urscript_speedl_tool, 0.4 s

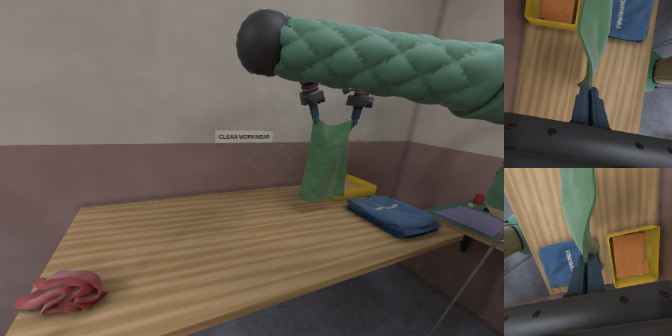R 490 61 1087, -7 100 1, -42 -4 91, 3. L 280 53 996, 36 91 19, 34 6 -94, 3. Base. Camera 531, 2 28 96, 100 -7 0

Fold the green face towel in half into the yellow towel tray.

speedl(in_tool([-0.002, 0.012, -0.013, -0.03, -0.11, 0.03]), a=5) # right
rq_move(251) # right
speedl(in_tool([-0.009, -0.006, 0.001, 0.04, 0.04, -0.14]), a=5) # left
rq_move(250) # left
set_base([0.000, 0.000, 0.000])
